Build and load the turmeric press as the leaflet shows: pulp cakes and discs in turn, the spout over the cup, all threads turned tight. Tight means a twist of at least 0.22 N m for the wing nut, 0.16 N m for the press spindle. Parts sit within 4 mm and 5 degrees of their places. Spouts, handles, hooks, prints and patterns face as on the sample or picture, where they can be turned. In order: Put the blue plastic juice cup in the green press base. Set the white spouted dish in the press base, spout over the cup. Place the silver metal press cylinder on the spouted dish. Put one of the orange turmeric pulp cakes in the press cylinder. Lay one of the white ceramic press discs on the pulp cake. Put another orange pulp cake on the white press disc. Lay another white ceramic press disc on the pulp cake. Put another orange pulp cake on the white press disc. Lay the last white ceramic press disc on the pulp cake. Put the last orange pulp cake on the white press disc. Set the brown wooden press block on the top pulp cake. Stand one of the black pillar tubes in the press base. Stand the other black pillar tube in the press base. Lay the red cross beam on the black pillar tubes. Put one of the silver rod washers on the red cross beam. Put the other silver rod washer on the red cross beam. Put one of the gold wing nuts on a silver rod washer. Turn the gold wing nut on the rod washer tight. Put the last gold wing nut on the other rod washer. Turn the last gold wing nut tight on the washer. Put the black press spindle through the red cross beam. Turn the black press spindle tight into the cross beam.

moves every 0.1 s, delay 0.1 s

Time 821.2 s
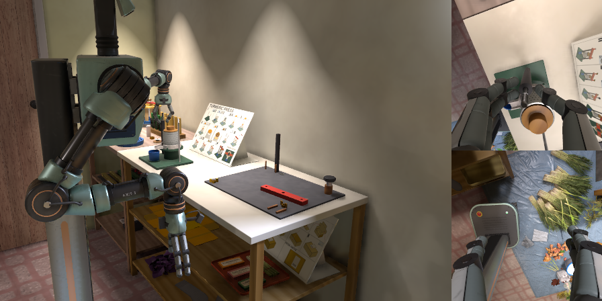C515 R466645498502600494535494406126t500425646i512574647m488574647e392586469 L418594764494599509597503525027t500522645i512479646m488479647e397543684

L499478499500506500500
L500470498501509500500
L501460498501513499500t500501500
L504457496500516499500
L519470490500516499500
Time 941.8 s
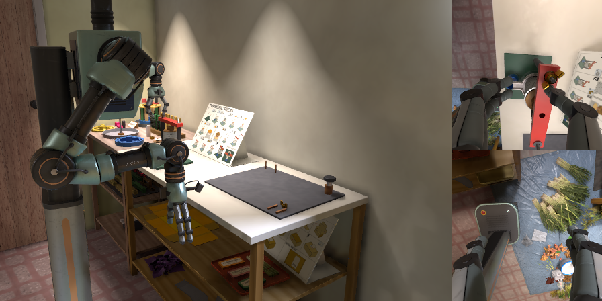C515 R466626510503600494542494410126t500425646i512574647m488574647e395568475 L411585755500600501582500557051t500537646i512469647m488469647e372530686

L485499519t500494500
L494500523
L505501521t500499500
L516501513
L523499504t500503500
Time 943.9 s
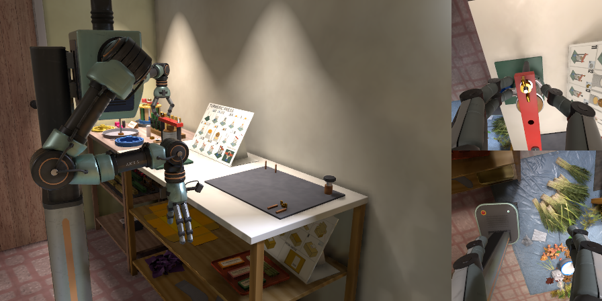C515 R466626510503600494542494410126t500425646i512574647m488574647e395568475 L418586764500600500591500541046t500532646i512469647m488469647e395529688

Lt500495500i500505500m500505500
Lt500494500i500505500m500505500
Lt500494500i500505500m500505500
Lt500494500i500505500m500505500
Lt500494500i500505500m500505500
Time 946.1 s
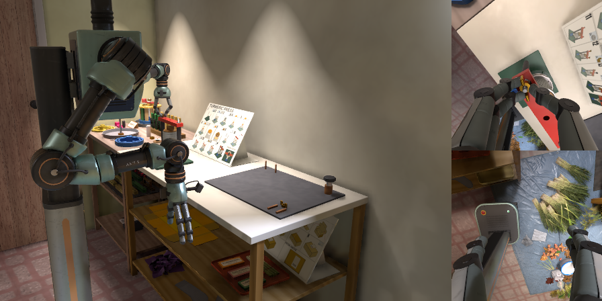C515 R466627510503600494542494410126t500425646i512574647m488574647e395568475 L418586764500600499600500493005t500511645i512486647m488494645e396529688

L499497501500549499500i500522490m500511495
L500498501500532499500
L500498502501514500500i500524489m500509495
L501498502501504500500
hold
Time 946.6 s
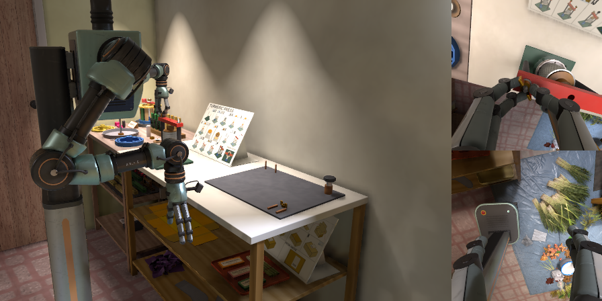C515 R466627509503600495542494410126t500425646i512574647m488574647e395568475 L418586764500600500575500434005t500512645i512485647m488496645e396529688

hold
L501498502501510500500
L501498502501517500500
L501497502500514499500
hold
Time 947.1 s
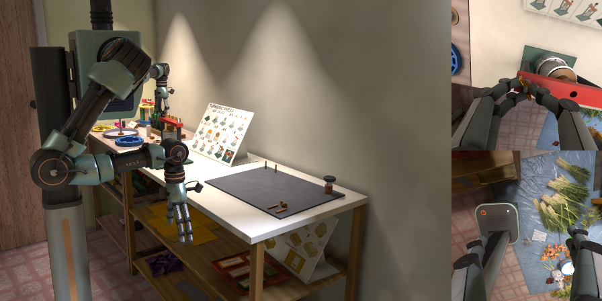C515 R466627509503600495542494410126t500425646i512574647m488574647e395568475 L418586764499600500565500424005t500512645i512485647m488496644e396528688

Lm500507497
hold
Li500525488m500506497
hold
L502498502501504500500
L502498502501516500500
L502498502501527499500
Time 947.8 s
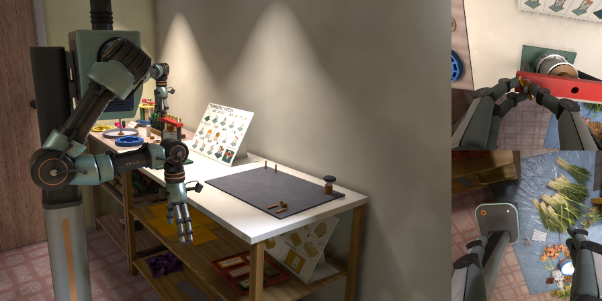C515 R466626509503600495542494410126t500425646i512574647m488574647e395568475 L417586764499600499557500418005t500512645i512484647m488497644e396528688

L503498502501522499500i500527487m500504498
Li500525488m500500501
hold
hold
Lt500488495i500514496
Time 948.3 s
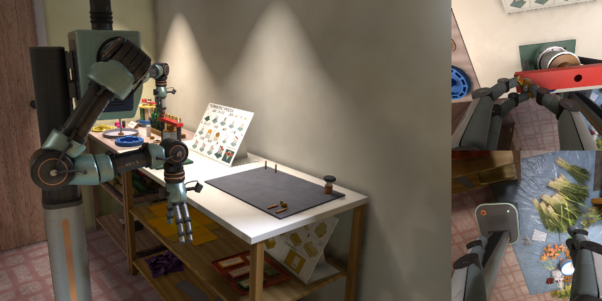C515 R466626509503600495542494410126t500425646i512574647m488574647e395568475 L417586764499600499542500409005t500512645i512483648m488499644e395529688

Lt500501500i500501500m500500499
Lt500501500i500499500m500499500
Lt500502500i500498500m500497500
Lt500502499i500497499m500494500
Lt500507499i500494499m500484502
Lt500509500i500493499m500479504
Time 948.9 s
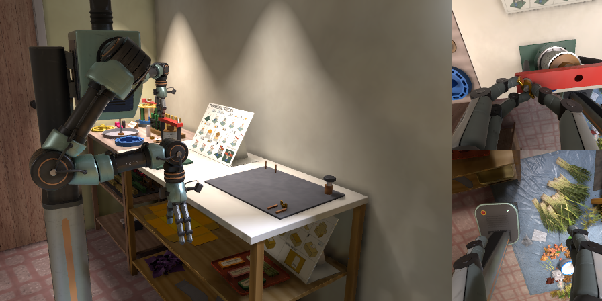C515 R466626510503600495542494410126t500425646i512574647m488574647e395568475 L417586764500600500541500409011t500517645i512479648m488499641e395529688

Lt500507500i500495499m500473506
Lt500502500i500500499m500477504
Li500504500m500491502
L498495498m500502500
L498491497m500506500
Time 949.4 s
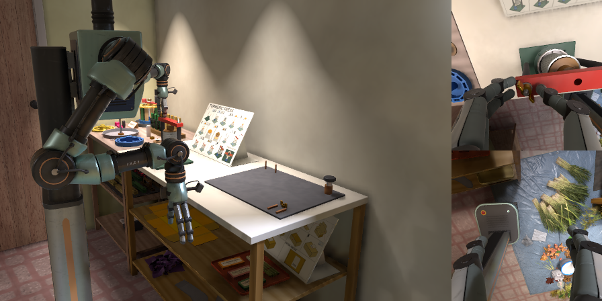C515 R466627510503600494542494410126t500425646i512574647m488574647e395568475 L419586765500600500540500408033t500524645i512476647m488472647e396528688

L499485498
L499479498m500503500
L500477499
L500482498
L500489498
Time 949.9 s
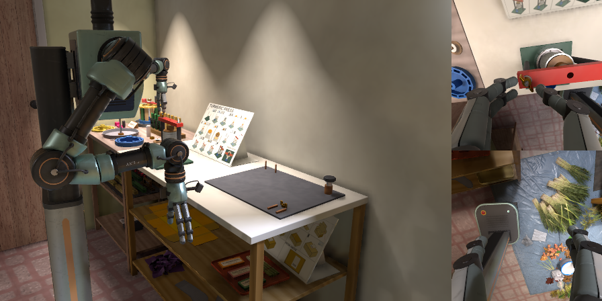C515 R466627510503600494542494410126t500425646i512574647m488574647e395568475 L418578765500600500540500409029t500523645i512478647m488478647e395526689

L499495498
hold
hold
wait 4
B500499496
B501497485
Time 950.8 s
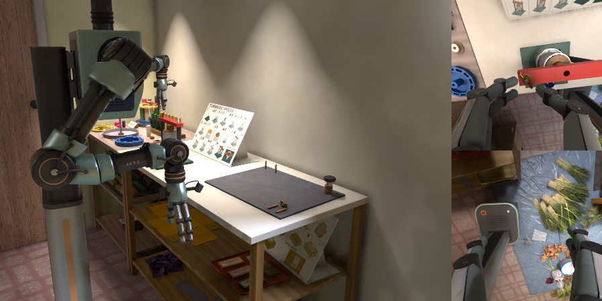C515 R466627510503600494542494410126t500425646i512574647m488574647e395568475 L418576764500600500540500409029t500523645i512478647m488478647e395526689

B503493469
B504489454
B505486441
B506484433
B506483430
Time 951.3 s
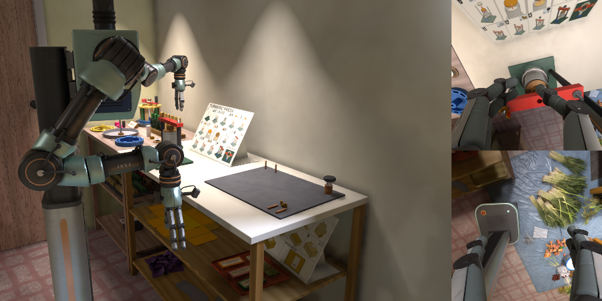C515 R463626496502600494528494404126t500425646i512574647m488574647e386568471 L455576755500600500525500403029t500523645i512478647m488478647e424526682

B505483431
B505484434
B505487444
B504490456
B502494470
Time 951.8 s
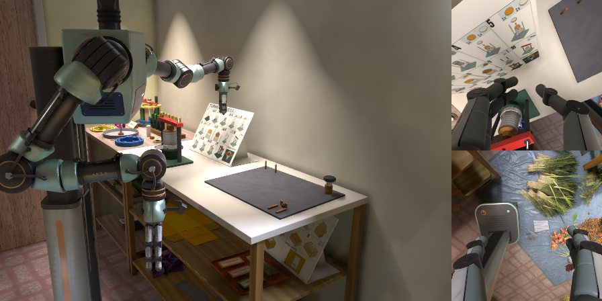C515 R454627475500600494505494400126t500425646i512574647m488574647e374568470 L507576728500600500502500400029t500523645i512478647m488478647e458526667

B501497486
hold
hold
hold
hold
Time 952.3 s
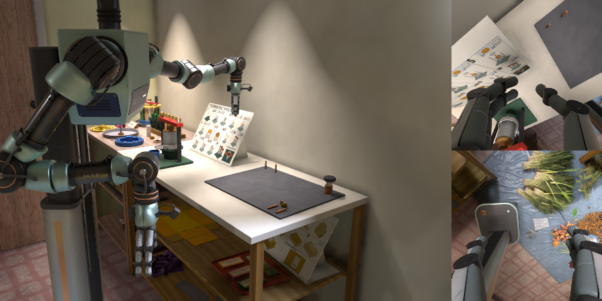C515 R452626472500600494501494400126t500425646i512574647m488574647e372568470 L514576724500600500499500400029t500523645i512478647m488478647e461526665

hold
hold
hold
hold
L500500495500501500500
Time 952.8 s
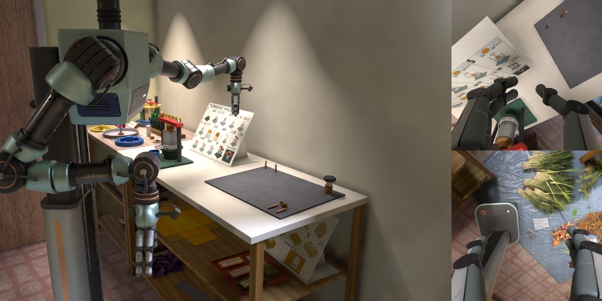C515 R452627472500600494501494400126t500425646i512574647m488574647e372568470 L515576723500600500498500400029t500523645i512478647m488478647e462526665

L503502488500502500500
L506507478500504500500
L508511469500506500500
L511514460500508500500
L513517453500510499500
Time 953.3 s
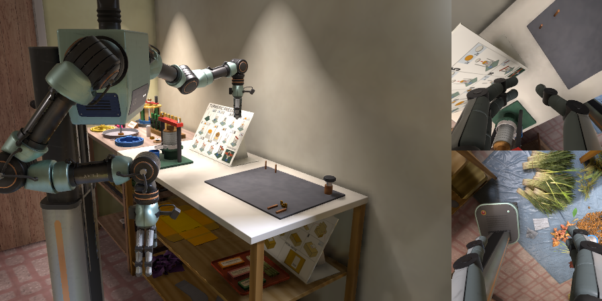C515 R452627472500600494501494400126t500425646i512574647m488574647e372568470 L518580713500600501491501400029t500523645i512478647m488478647e455535665

L514518450499510500500
L515518450499510500500
L515518450499510500500
L515518451500510500500
L515518450500510499500
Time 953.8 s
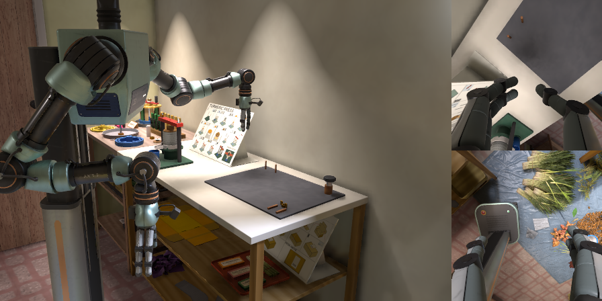C515 R452627472500600494501494400126t500425646i512574647m488574647e372568470 L525590690500600500474500403029t500523645i512478647m488478647e453545661

L515518450499511499500
L514518451499511500500
L515518450500510500500
L515518450500510500500
L515518450500510500500
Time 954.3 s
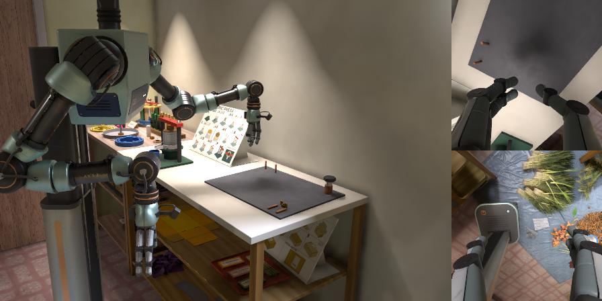C515 R452626472500600494501494400126t500425646i512574647m488574647e372568470 L534601661500600500455500411029t500523645i512478647m488478647e459561644

L514518451500510500500
L514518451500510500500
L515518450500510500500
L515518451500510500500
L515519451500511500500
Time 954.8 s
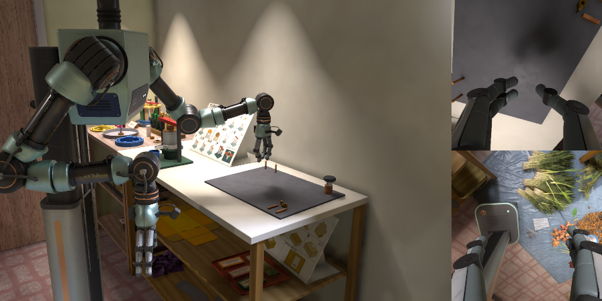C515 R452627472500600494501494400126t500425646i512574647m488574647e372568470 L542611637500600500440500420029t500523645i512478647m488478647e464568628

L515519450500511499500
L514519450500510499500
L514518451500510500500
L515518451500510500500
L515518453500510499500
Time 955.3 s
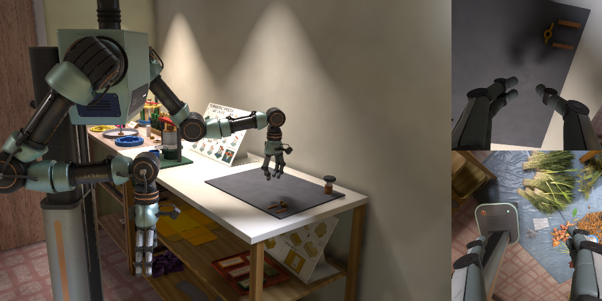C515 R452627472500600494501494400126t500425646i512574647m488574647e372568470 L550621610500600500426500433029t500523645i512478647m488478647e471570606

L513516458500509499500
L510513465500507500500
L506508476500505500500
L503504487499503499500
L501502494
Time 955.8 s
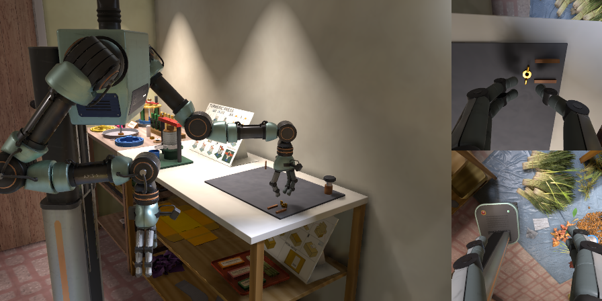C515 R452627472500600494501494400126t500425646i512574647m488574647e372568470 L556630589499600500416500445029t500523645i512478647m488478647e477566592

hold
L499499500500500500500
L499499500
hold
hold
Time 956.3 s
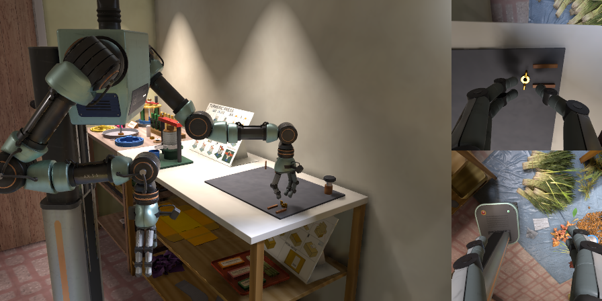C515 R452627472500600494501494400126t500425646i512574647m488574647e372568470 L557630588500600500416500445029t500523645i512478647m488478647e477565592

hold
hold
L499499501
L499500502
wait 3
L499503500
L500509500
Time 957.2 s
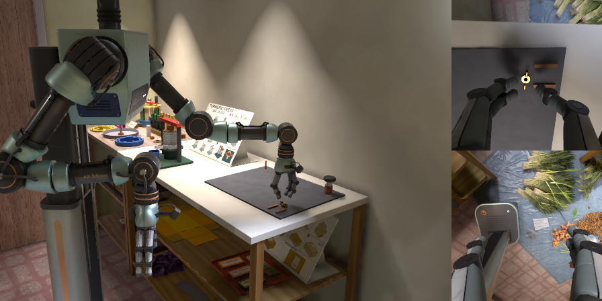C515 R452627472500600494501494400126t500425646i512574647m488574647e372568470 L557631589500600500416500445029t500523645i512478647m488478647e478565592

L500515501
L500517501
L499515500
L499511500
L499505500
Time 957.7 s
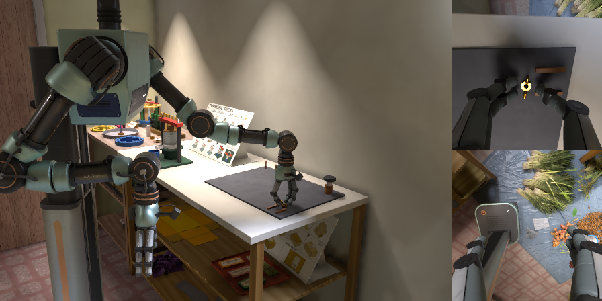C515 R452627472500600494501494400126t500425646i512574647m488574647e372568470 L557639589500600500416500445029t500523645i512478647m488478647e479564592

hold
hold
Lt500496500i500506500m500505500
hold
Lt500496500i500506500m500505500
Lt500496501i500506500m500506500
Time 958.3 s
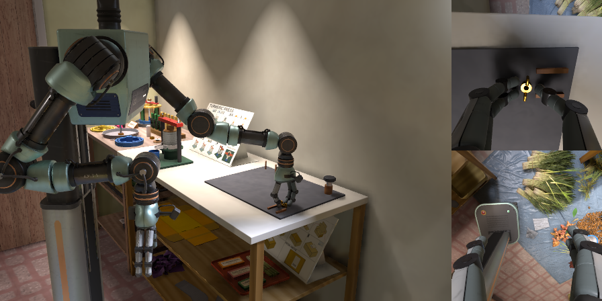C515 R452627472500600494501494400126t500425646i512574647m488574647e372568470 L557639589500600500416500445023t500521645i512481647m488481647e479564592

Lt500496500i500506500m500505500
Lt500495500i500506500m500506500
Lt500494500i500506500m500506500
Lt500499500i500501500m500506500
Lt500498499i500503499m500502499
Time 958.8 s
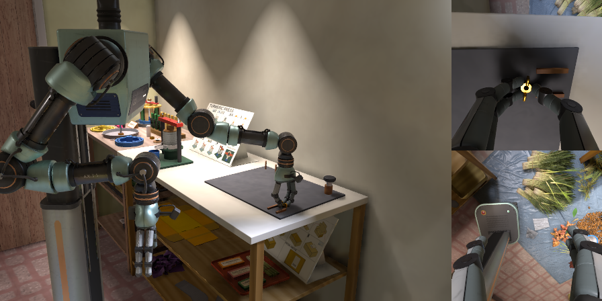C515 R452627472500600494501494400126t500425646i512574647m488574647e372568470 L557639589500600500416500445010t500516646i512488648m488488647e479564592

Lt500494497i500505497m500503497
Lt500491496i500506497m500504497
Lt500492497
L499496501
L499490501
